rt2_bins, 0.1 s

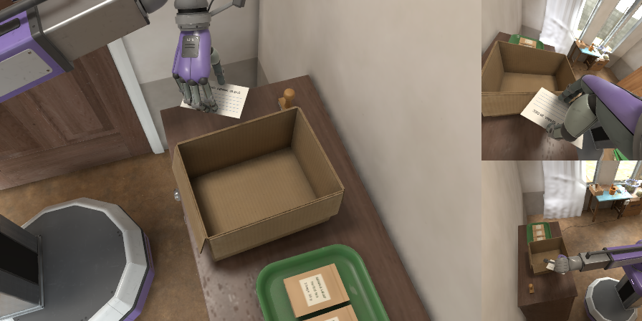R 655 -52 200, 23 -9 -97, -51 -86 -5, 54, tips 16 11 123, 21 78 123, 4 82 123, -13 81 119, -28 78 107. Camera 575 -546 816, 12 47 -87, 96 -28 -2

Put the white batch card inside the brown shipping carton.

0 130 110 132 132 128 132 148 128 128 128 128 128 128 128 128 128 128 128 128 128 128 128
